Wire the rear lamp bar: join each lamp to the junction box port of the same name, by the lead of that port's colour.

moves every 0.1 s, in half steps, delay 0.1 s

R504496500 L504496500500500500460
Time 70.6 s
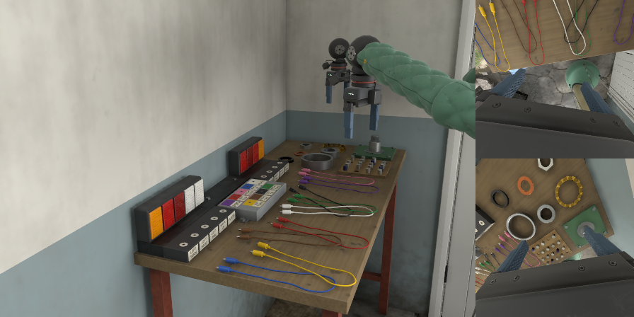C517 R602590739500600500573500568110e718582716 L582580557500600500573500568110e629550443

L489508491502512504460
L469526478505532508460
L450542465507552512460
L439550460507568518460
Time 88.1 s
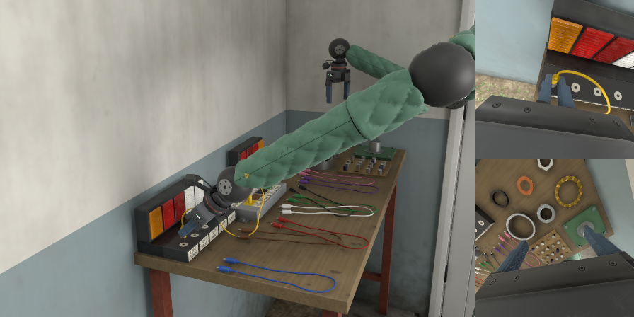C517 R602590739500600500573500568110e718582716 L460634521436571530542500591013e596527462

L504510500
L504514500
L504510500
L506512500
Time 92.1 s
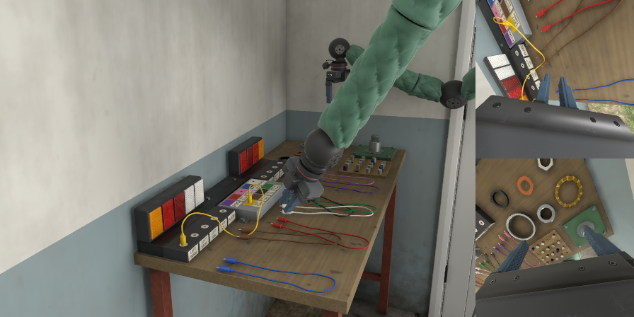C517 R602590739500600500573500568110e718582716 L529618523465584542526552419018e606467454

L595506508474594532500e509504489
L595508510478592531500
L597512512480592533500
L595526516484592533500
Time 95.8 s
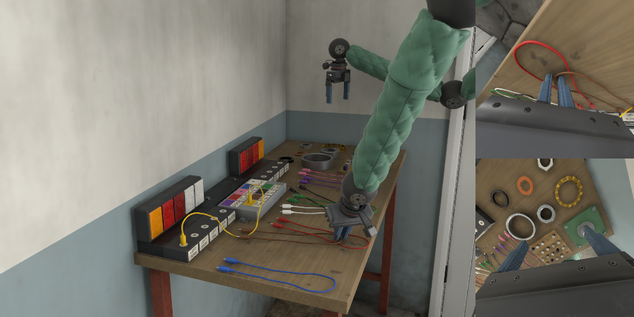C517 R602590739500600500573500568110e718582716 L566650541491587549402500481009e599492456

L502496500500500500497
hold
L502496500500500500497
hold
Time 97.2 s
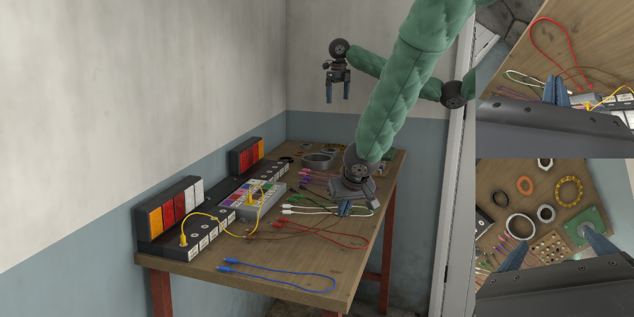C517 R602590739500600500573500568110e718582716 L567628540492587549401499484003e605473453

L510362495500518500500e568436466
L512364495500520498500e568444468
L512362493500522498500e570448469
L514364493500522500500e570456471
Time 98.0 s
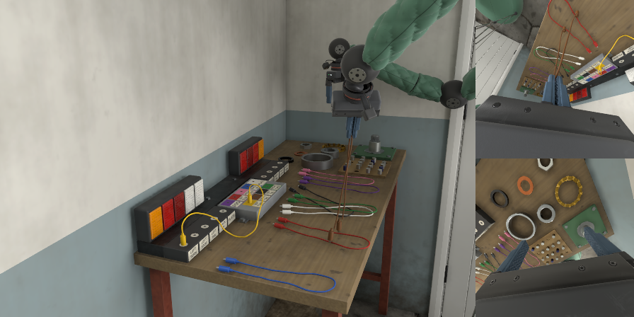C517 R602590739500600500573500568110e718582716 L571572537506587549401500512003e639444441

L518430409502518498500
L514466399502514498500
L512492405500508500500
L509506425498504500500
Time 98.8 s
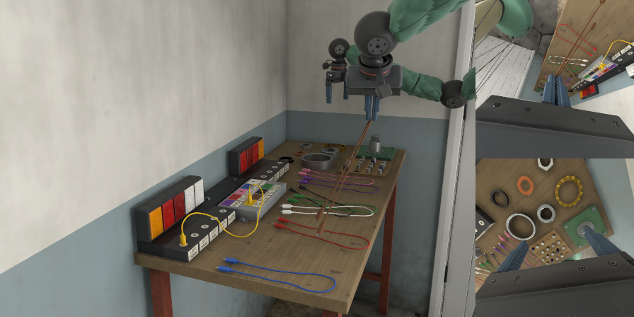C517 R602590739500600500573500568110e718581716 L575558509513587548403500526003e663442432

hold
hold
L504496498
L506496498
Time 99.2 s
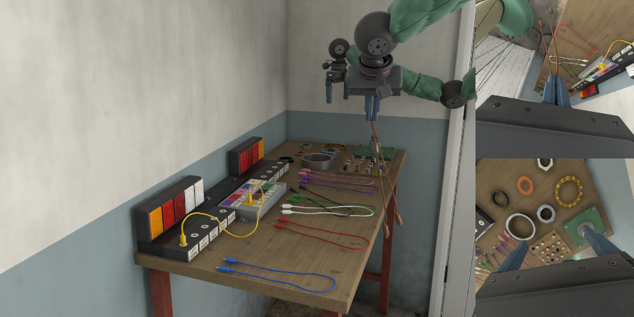C517 R602590739500600500573500568110e718582716 L575558509513587548403500526003e663442432

hold
hold
hold
hold
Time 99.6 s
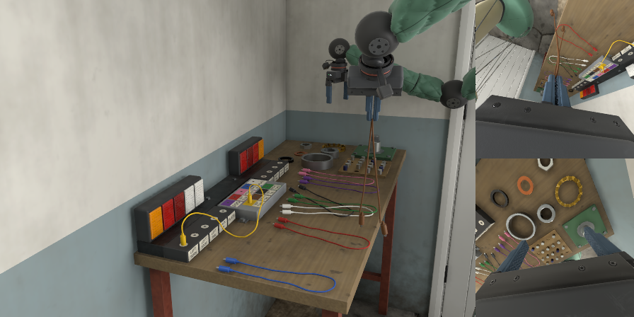C517 R602590739500600500573500568110e718582716 L575558509513587548403500526003e663442432

hold
hold
hold
hold
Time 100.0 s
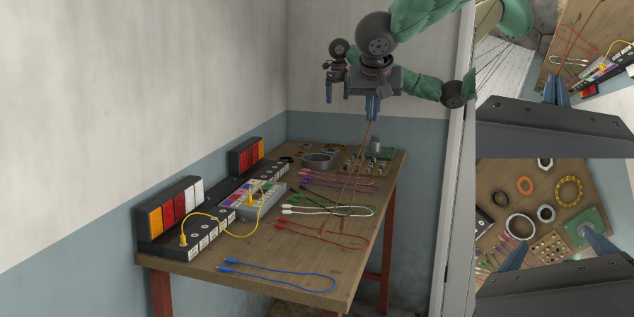C517 R602590739500600500573500568110e718582716 L575558509513587548403500526003e663442432

hold
hold
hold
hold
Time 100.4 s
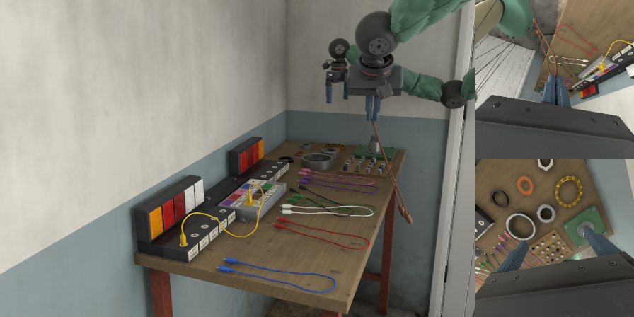C517 R602590739500600500573500568110e718582716 L575558509513587548403500526003e663442432

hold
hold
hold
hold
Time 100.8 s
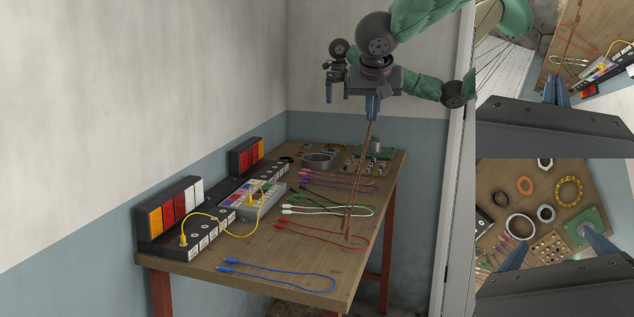C517 R602590739500600500573500568110e718582716 L575558509513587548403500526003e663442432

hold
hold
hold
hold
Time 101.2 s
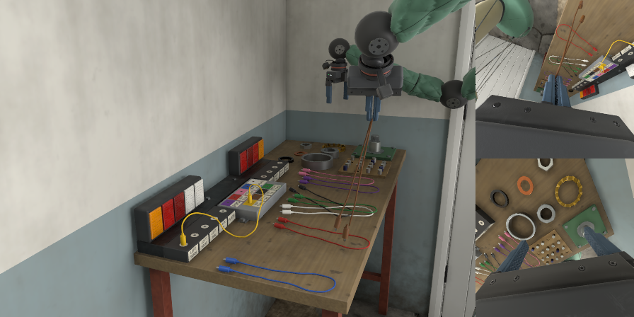C517 R602590739500600500573500568110e718582716 L575558509513587548403500526003e663442432

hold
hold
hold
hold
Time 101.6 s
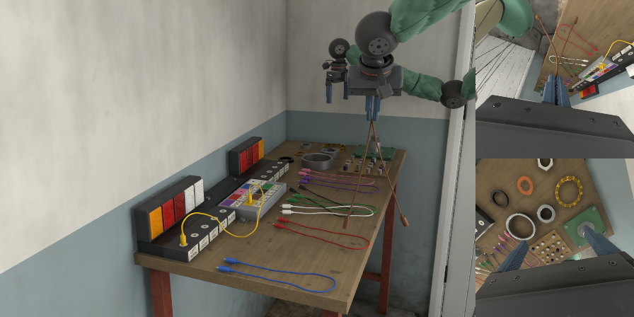C517 R602590739500600500573500568110e718582716 L575558509513587548403500526003e663442432

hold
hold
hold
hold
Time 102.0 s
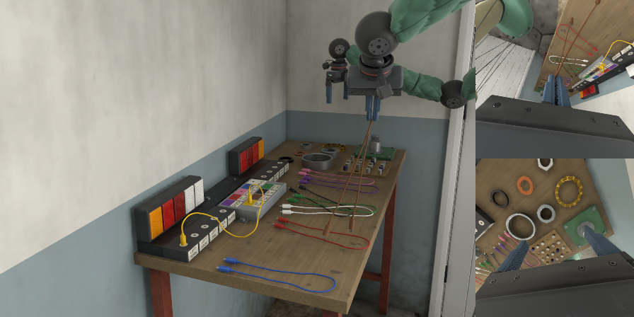C517 R602590739500600500573500568110e718582716 L575558509513587548403500526003e663442432

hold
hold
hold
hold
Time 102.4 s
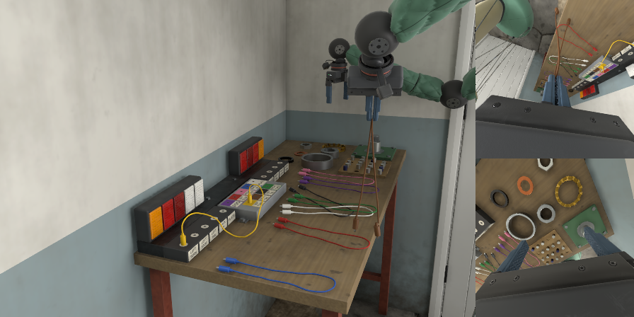C517 R602590739500600500573500568110e718582716 L575558509513587548403500526003e663442432

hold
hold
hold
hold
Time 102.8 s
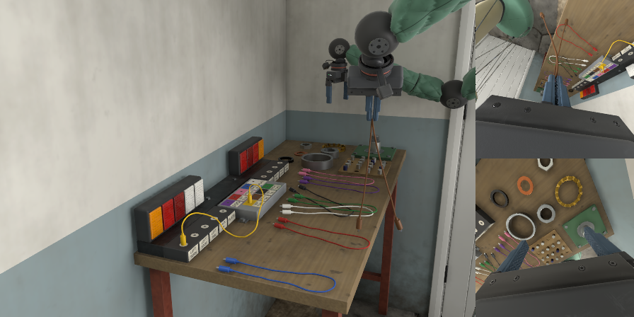C517 R602590739500600500573500568110e718582716 L575558509513587548403500526003e663442432

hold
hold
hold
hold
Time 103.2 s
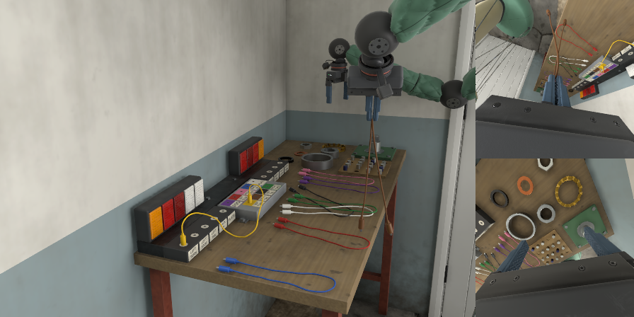C517 R602590739500600500573500568110e718582716 L575558509513587548403500526003e663442432

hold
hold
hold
L482506505500500500490
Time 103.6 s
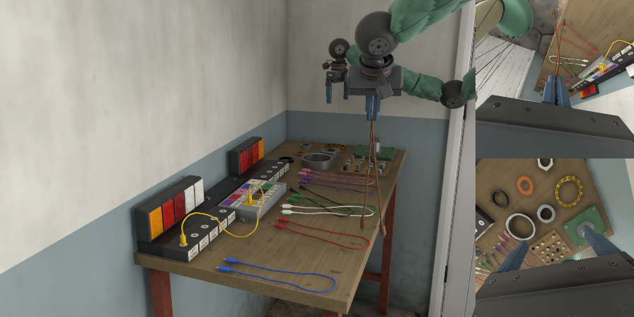C517 R602590739500600500573500568110e718582716 L575558509513587548403500526003e663442432

L459518511
L435540518
L423558521
L417576523
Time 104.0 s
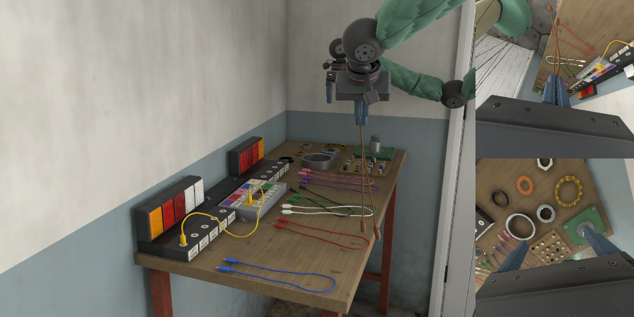C517 R602590739500600500573500568110e717581716 L567562511513586548404500526002e654446432

L421584523
L425590523
L427588521
L423592521
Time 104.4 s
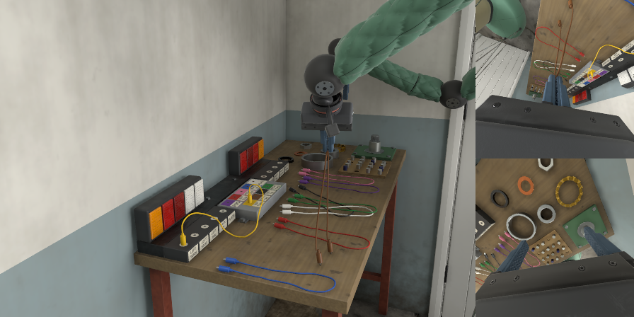C517 R601590739500600500573500568110e718582716 L550580515514586549404501526002e634460436

L421592523
L421590523
L421588521
L421588521
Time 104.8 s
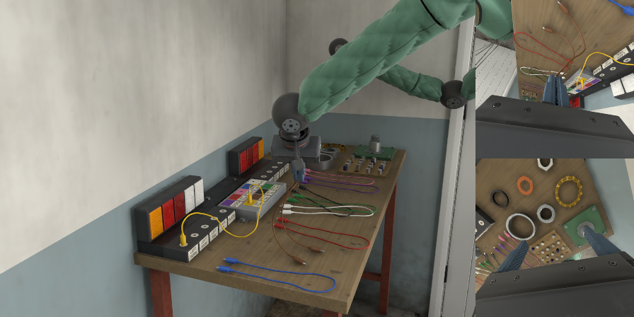C517 R602590739500600500573500568110e718582716 L533600520514586549404501526002e616477443

L419590523
L421588523
L421588523
L421588521
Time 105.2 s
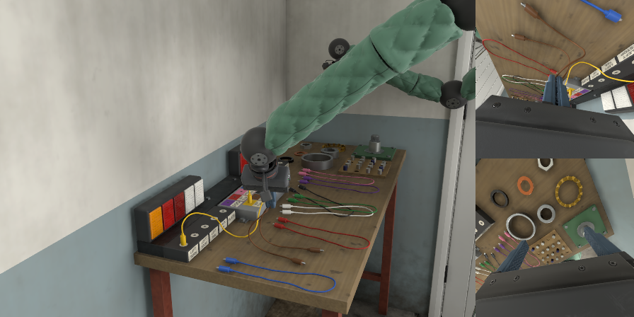C517 R602590739500600500573500568110e718582716 L515620525514586549404501526002e601495454

L423584521
L429576521
L439566518
L455548511
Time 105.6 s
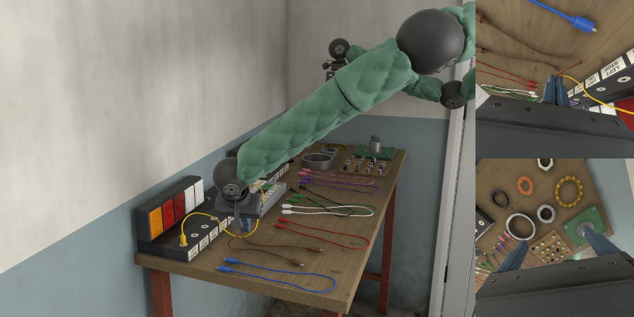C517 R602590739500600500573500568110e718582716 L499638530514586549404501526002e589515468

L468534506498500502526
L486514503
L498500500500500502500
L502494498
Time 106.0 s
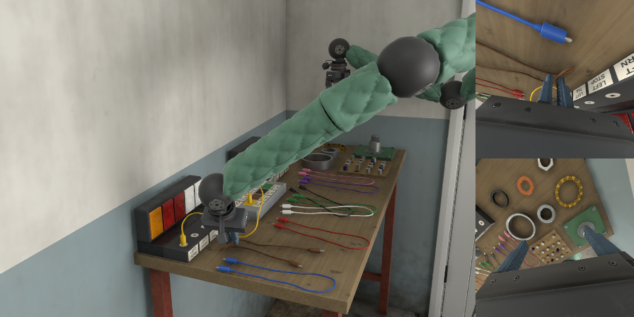C517 R602590739500600500573500568110e718582716 L491647532514587548404501527021e585524476

hold
hold
hold
hold
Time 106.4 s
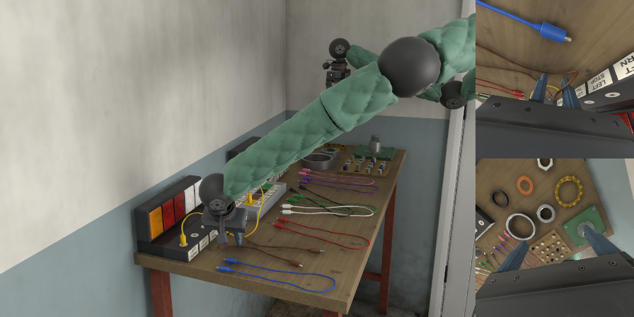C517 R602590739500600500573500568110e718582716 L491647531513587548404500526028e585524476

hold
L502494500
hold
hold
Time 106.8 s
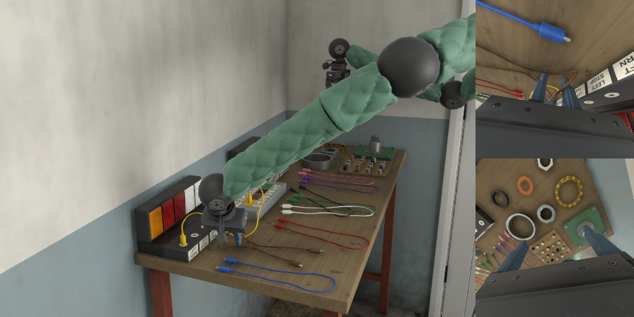C517 R602590739500600500573500568110e718582716 L491647531513587548404500526028e585524476

hold
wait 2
Le495530518
hold
L504498500e501540514
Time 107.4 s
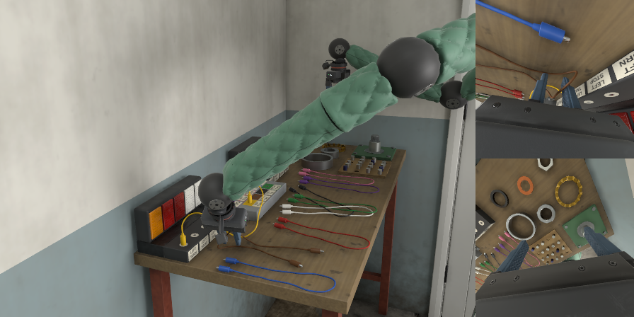C517 R602590739500600500573500568110e718582716 L491646532513587548404500526028e585525476

Le501542514
Le501544514
Le503540514
Le503542514
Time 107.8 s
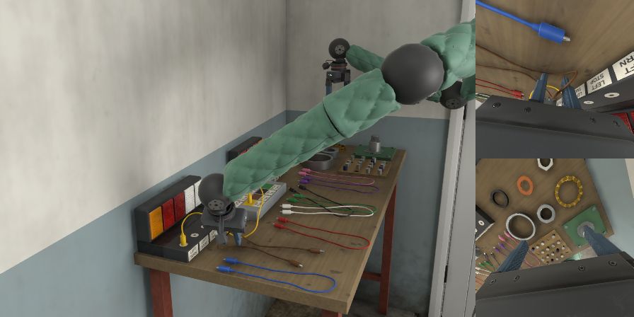C517 R602590739500600500573500568110e718582716 L491647532513587548404500526028e587529475

Le503544514
Le505544514
Le505546514
Le505548514
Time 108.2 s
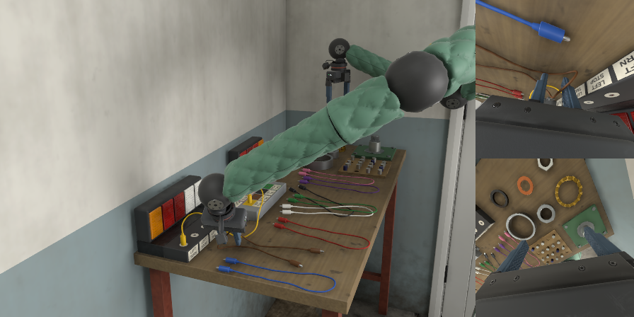C517 R602590739500600500573500568110e718582716 L491647532513587548404500526028e589532473

Le503550516
Le507550516
Le507552516
Le509554515
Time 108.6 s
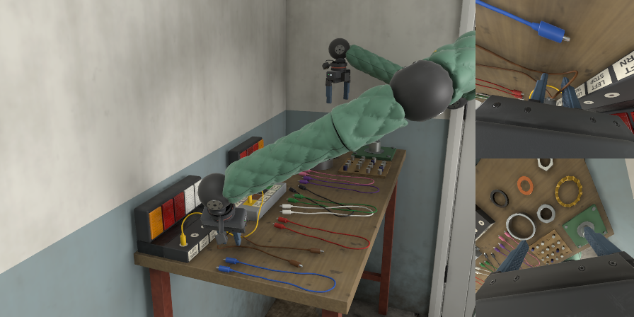C517 R602590739500600500573500568110e718582716 L491647532513587548404500526028e591536472

Le509556517
Le509554517
L504494498
hold
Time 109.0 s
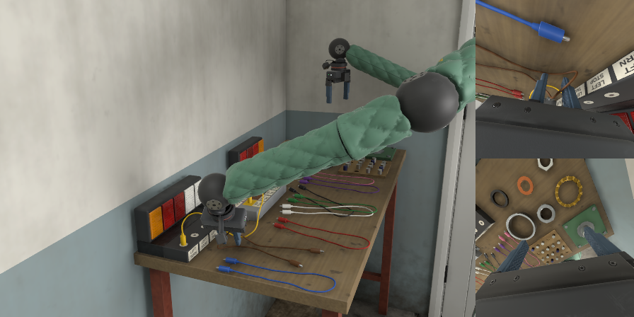C517 R602590739500600500573500568110e718582716 L491647532513587548404500526028e594542471

hold
hold
L504490500
L506460500500498500500
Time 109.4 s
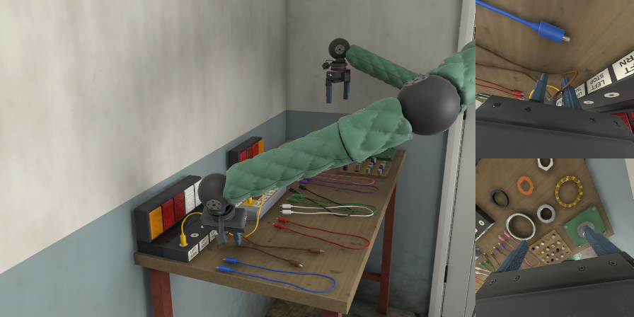C517 R602590739500600500573500568110e718582716 L491647532513587548404500526028e594542471

L506428500500494502500
L516410503498484504500
L529412510498474504500
L539420518498468504500
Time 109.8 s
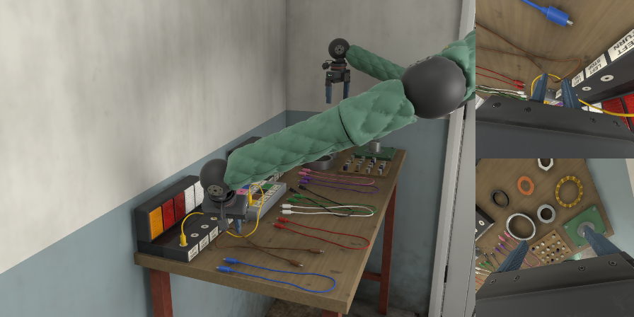C517 R602590739500600500573500568110e718582716 L492636532510587548402499521028e594530465

L552442529500464504500
L562466536502460504500
L567476540502460504500
L569482540504458504500
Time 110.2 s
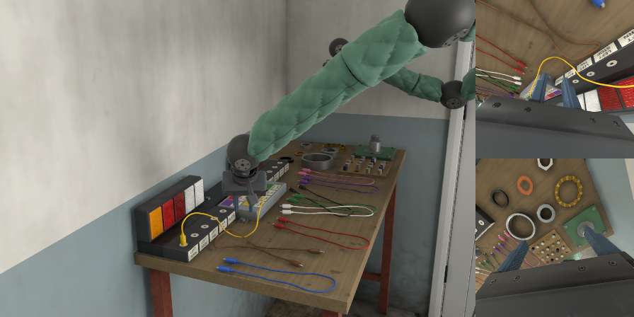C517 R602590739500600500573500568110e718582716 L501625538495588548400496496028e592496464

L571490540506458506500
L571494538508458505500
L571494540508458505500
L577494545512456505500
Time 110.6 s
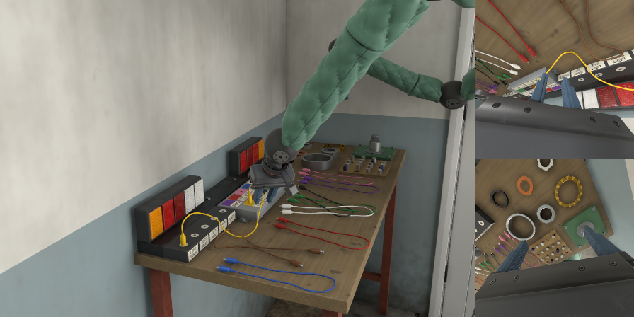C517 R602590739500600500573500568110e718582716 L514623547477585547406493466028e591478468

L579496549512454507500e468466560
L586506555517450509500e467502550
L586520557519448509500e473548524
L563536544516456507500
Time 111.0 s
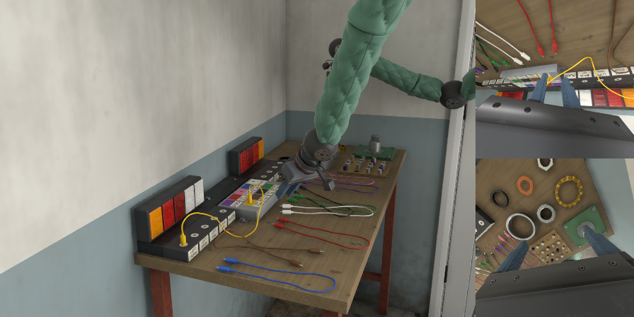C517 R602590739500600500573500568110e718582716 L530623557457580543423494436028e586469478

L526546524512470505500
L505548516510480505500
L501534508508488503500
L500518502504494502500e518576465
